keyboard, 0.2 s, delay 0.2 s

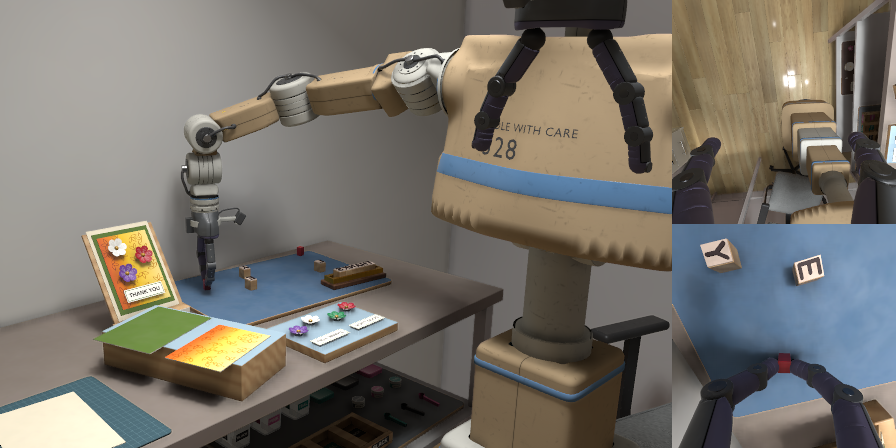R -265 472 1364, 0 100 0, 41 0 -91, 9, tips 0 -13 146, 0 13 146. L 190 74 580, 0 100 0, -68 0 73, 126, tips 0 75 146, 0 -74 147. Base. Camera 511, 1 25 97, 100 -2 0

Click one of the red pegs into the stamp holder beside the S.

R> d41 r16 w8 i2 q2 j1 x9 thumb 0 -1 1 index 0 1 1
